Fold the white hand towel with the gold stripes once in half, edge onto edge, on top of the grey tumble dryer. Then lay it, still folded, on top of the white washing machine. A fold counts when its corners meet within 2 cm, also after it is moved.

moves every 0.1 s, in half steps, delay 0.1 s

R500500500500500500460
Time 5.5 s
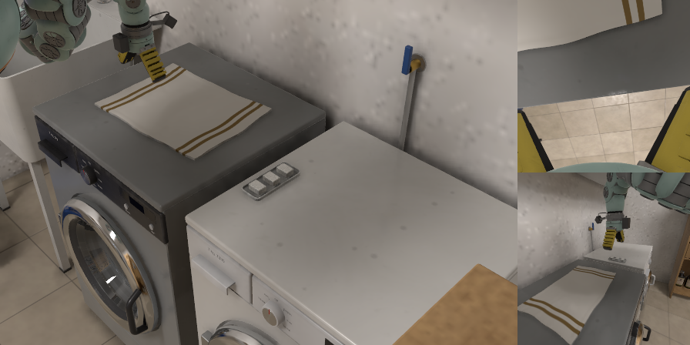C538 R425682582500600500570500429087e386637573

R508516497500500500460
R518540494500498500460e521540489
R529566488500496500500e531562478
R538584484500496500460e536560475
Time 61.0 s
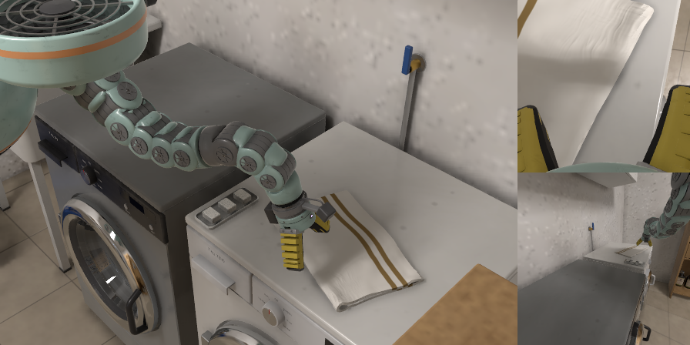C538 R518718474534593486453504412079e463678497

R463506546498466517500
R464506545497466515500
R464506545497466515500
R464504545498466514500
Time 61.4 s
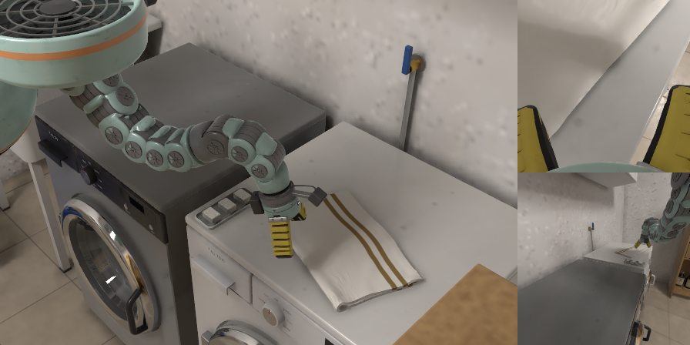C538 R510720483527596491477497403079e459682501

R472504536499472511500
R478504527500480510500
R484502522500482507500e492500499
R484502522500482507500e487494483
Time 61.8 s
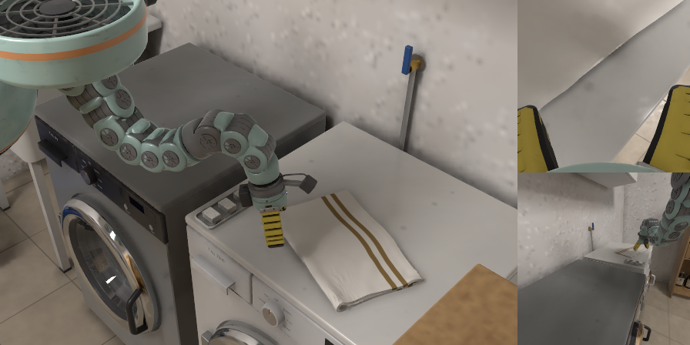C538 R504721491520598494497494400079e456684504

R475504527500478510500e479488473
R467504536501472512500e476486475
R463504544500468513500e478484484
R461504548500466513500e480486490
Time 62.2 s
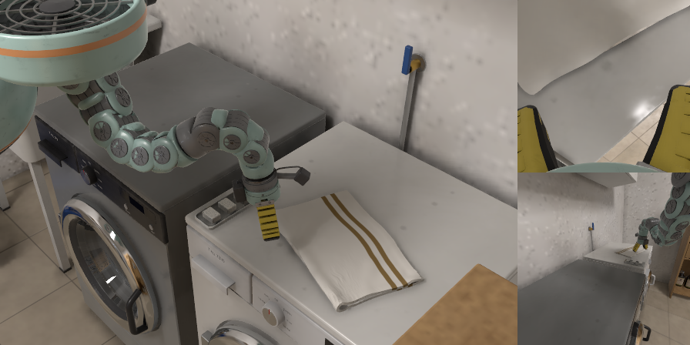C538 R499721497515599497514495401079e452682500

R462504549500464510500e481488495
R459506549500464507500e476492495
R458506550501464504500e475494497
R459504549501462502500e474490495
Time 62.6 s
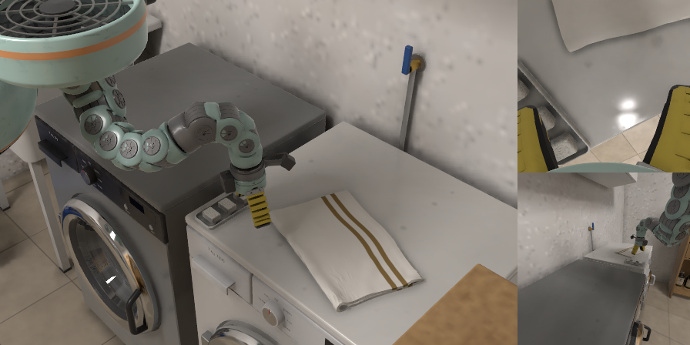C538 R490722507508600498539495408079e447679499

R460506546501464502500e475494497
R464504542500468500500e480496500
R471502538500474500500e488498504
R476504528500478503500
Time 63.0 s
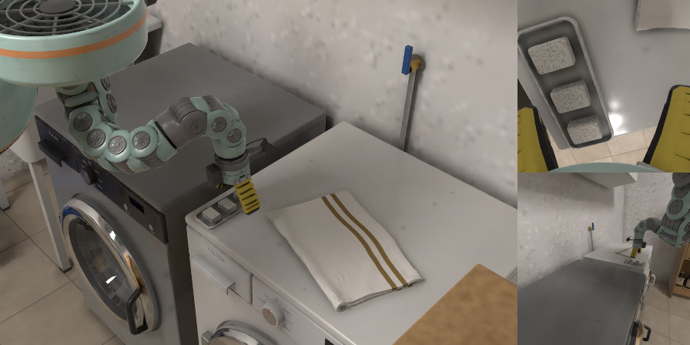C538 R483723516508600500560495420079e442678498

R485504519500486503500
hold
hold
R502498499502500499500
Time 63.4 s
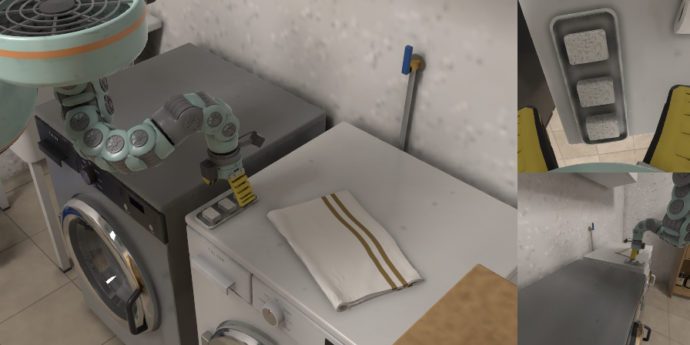C538 R478724521507600500570495429079e440678499

hold
hold
R509518515504500502500
R518536527508500504500
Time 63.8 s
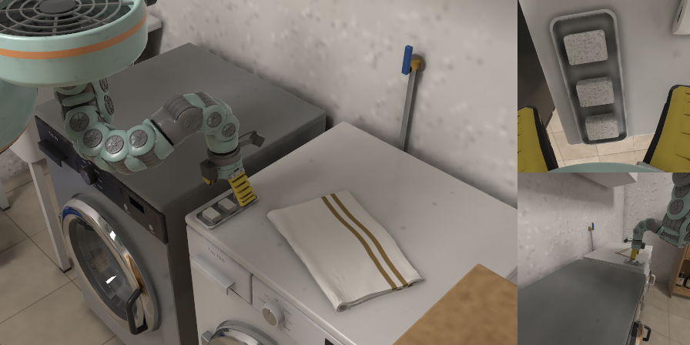C538 R478724521507600500570495429079e440678499

R515546526507500502500
R508544514503500500500
R504536505
R500524500
